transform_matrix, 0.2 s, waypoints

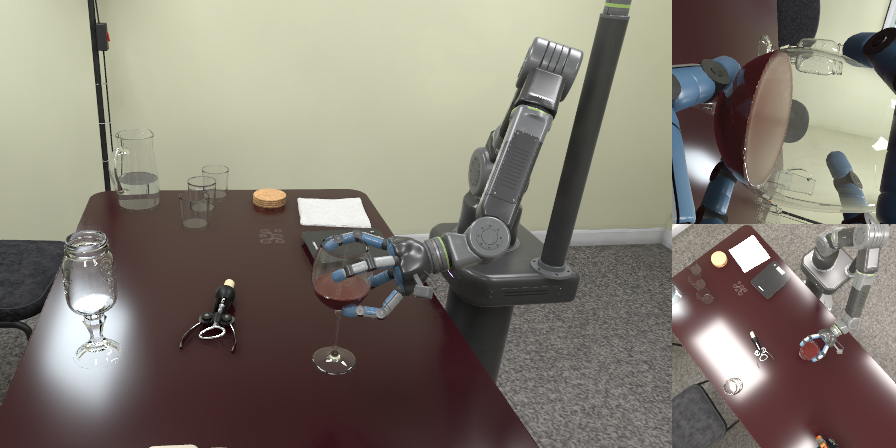R 474 364 200, 95 -6 -31, 17 -72 67, 99, tips 0 -49 146, 63 -4 147, -2 66 147, -50 -3 146. Camera 700 1196 695, -22 -88 -41, -98 21 7
matrix: 0.260 0.174 0.950 0.474 0.694 -0.718 -0.058 0.364 0.672 0.674 -0.307 0.200; gripper: 0.099; thumb: 0.000 -0.049 0.146; index: 0.063 -0.004 0.147; middle: -0.002 0.066 0.147; ring: -0.050 -0.003 0.146

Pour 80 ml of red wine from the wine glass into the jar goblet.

matrix: 0.261 0.175 0.949 0.474 0.692 -0.719 -0.058 0.364 0.673 0.672 -0.309 0.206; gripper: 0.084; thumb: 0.000 -0.035 0.143; index: 0.024 0.000 0.141; middle: 0.001 0.030 0.144; ring: -0.015 0.000 0.136
